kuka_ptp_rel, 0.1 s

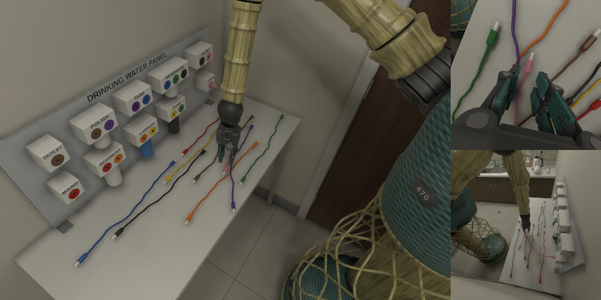R joints 130 38 -12 122 -90 -12 -11, 499 -473 66, 1 2 -100, 89 -45 0, 29. Torso joints 782. Base. Camera 683 231 867, -17 -67 -72, -98 20 4

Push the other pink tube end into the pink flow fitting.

PTP_REL {A1 0.13, A2 -0.16, A3 -0.23, A4 0.26, A5 -0.71, A6 0.18, A7 0.75}
